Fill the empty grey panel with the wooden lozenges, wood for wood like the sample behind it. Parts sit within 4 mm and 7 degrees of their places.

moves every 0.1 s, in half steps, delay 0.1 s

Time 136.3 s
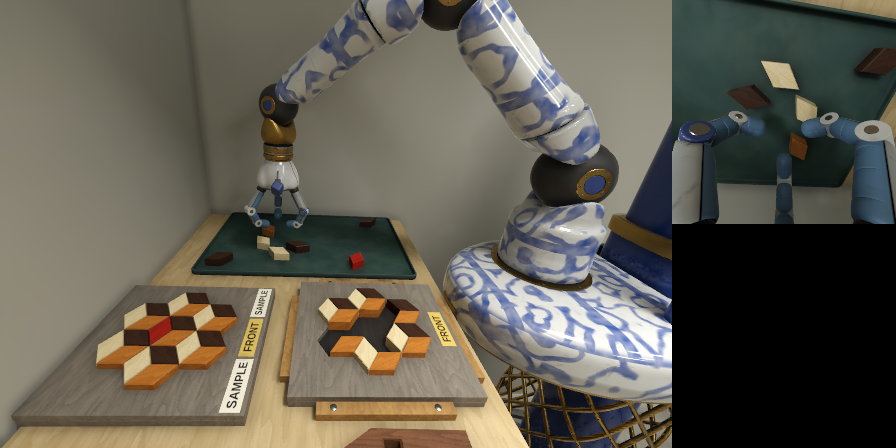C524 R472571410497600501407497538043t500470633i525515633m475515632e540466380

R463518568498512496500
R476516545
R488510524500504500500
hold
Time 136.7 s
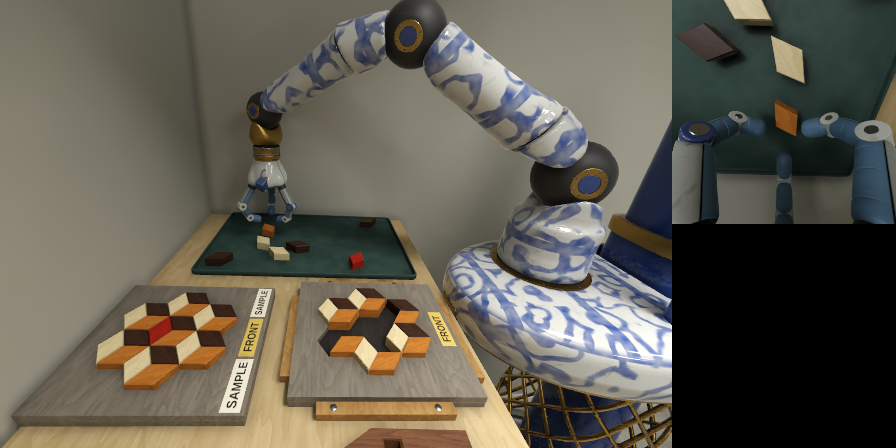C524 R465574423501600500410501544043t500470633i525515633m475515632e531479389

hold
hold
hold
hold
R497512500
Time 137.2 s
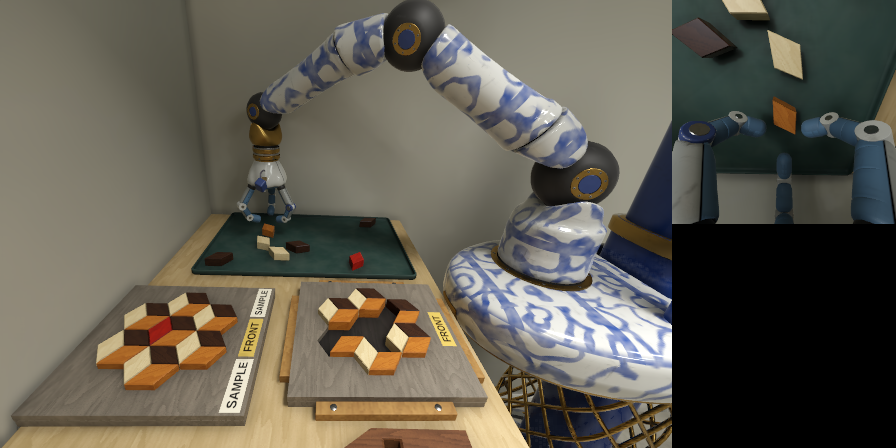C524 R465575424500600500411500545043t500470633i525515633m475515632e531480390

R497524500
R497526500
R500520500
R501510498
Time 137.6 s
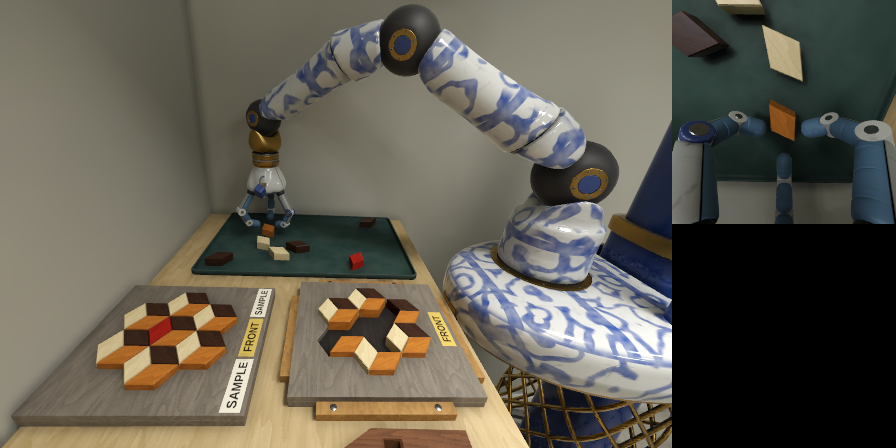C524 R464579424500600500411501545043t500470633i525515633m475515632e529482390

R501504498
R500500500
hold
Rt500504500i498499500m502498500
Rt500506500i496498500m504497500
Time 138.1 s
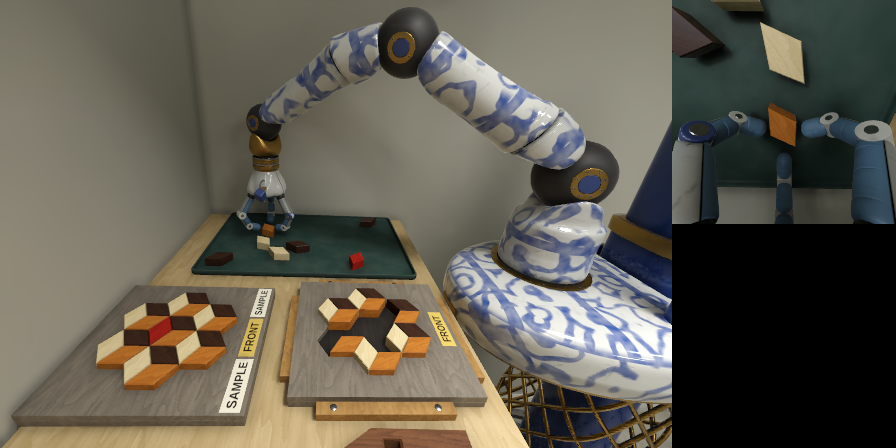C524 R464580424500600500411500545043t500470633i525515633m475515632e529482390

hold
Rt500504500i496497500m504498500
Rt500503500i496497500m504498500
Ri496498500
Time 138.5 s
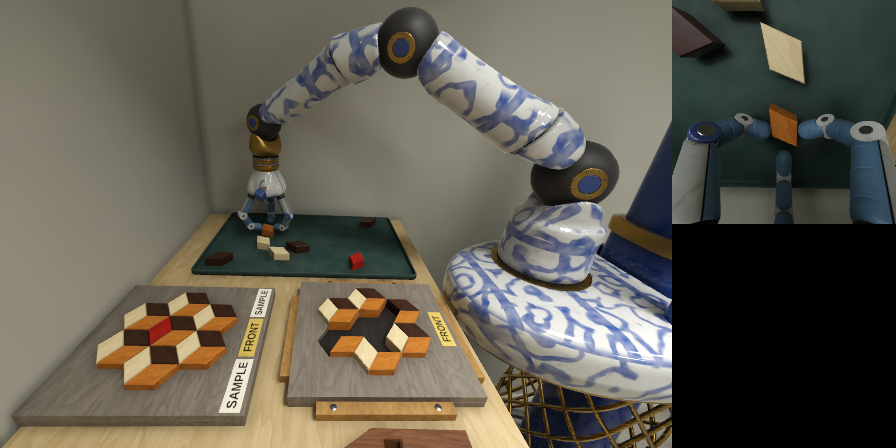C524 R464580424500600500411500545032t500477633i521512633m479512632e529482390

Rt500499499i499499499m501499499
Rt500501498i496497497m503498498
R500498500t500502498
R500482500t500504498i496497498m504498498
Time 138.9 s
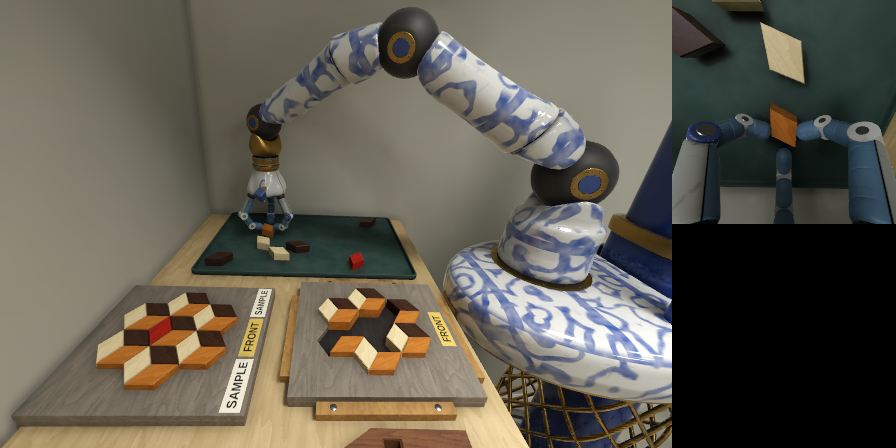C524 R464580424500600500411500545029t500476632i519512632m481511632e529482390

R500466500500498500500i497496498
R503458497
R506458492500496500500i497495498
R516466474500486500500
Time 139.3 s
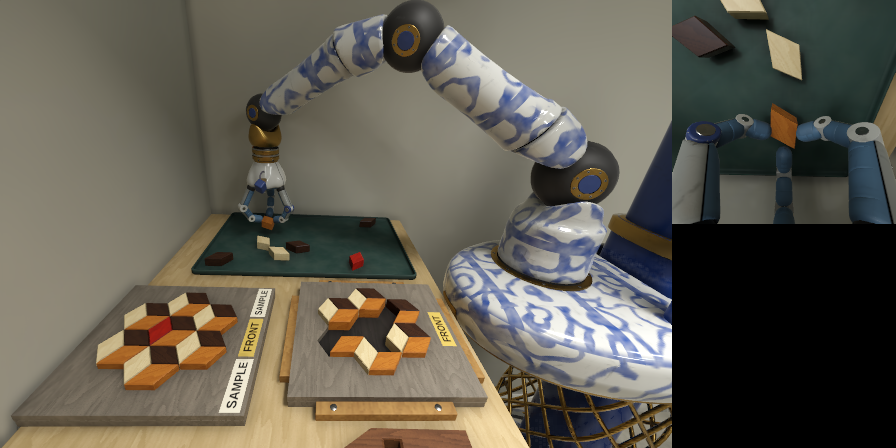C524 R465574423500600500410500544026t500476632i519512632m485509630e531479390

R531482453500474500500
R544492427500462500500
R556496409501452498500
R562498398501446498500
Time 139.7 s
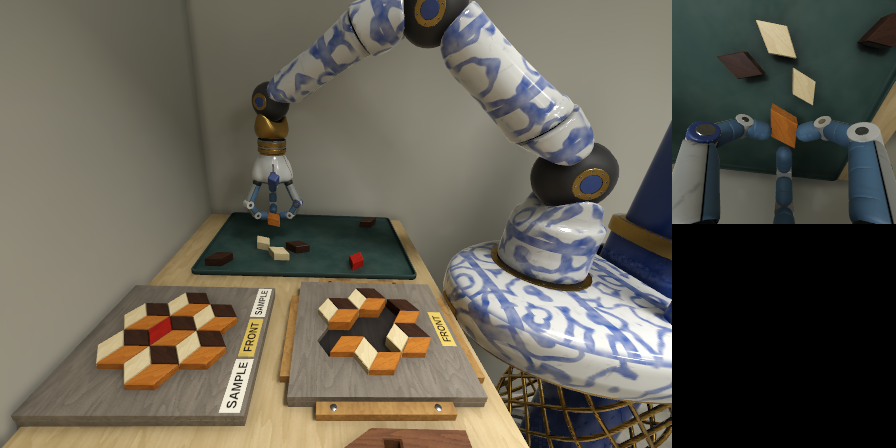C524 R472569411499600500402499522026t500477632i519512632m485509630e540466382

R565500395498444499500
R566500394498444499500
R566500394500444497500i497494498
R566500394500444497500
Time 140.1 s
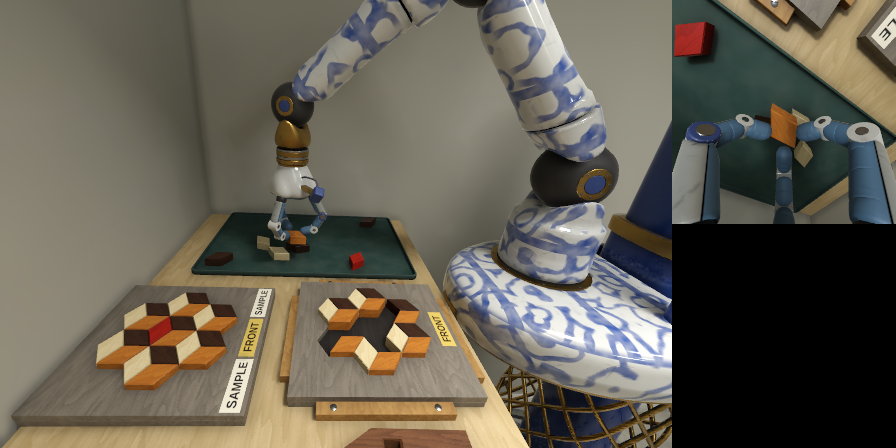C524 R485570391499600500401499485026t500477632i519512632m485509630e549458376

R565500395500444497500
R566498394498444499500
R564500393498444499500
R565504395498444499500
